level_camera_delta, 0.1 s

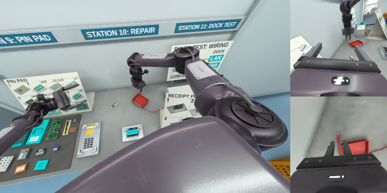R -46 633 500, 6 100 6, 72 0 -69, 27. L -395 479 350, 81 7 59, 55 28 -79, 110. Base. Camera 691, 0 83 56, 100 0 0

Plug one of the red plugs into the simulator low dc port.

R500518501500507500500 L500500500500500500500
